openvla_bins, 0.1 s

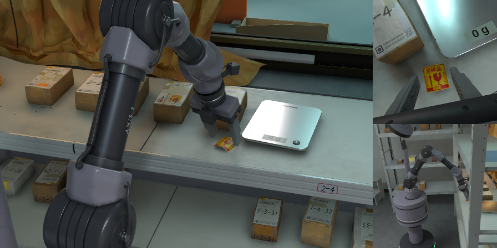R 96 29 1395, 25 61 75, 83 27 -49, 59. Camera 765, -2 -86 -51

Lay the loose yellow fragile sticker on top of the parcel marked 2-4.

129 130 131 128 128 128 137
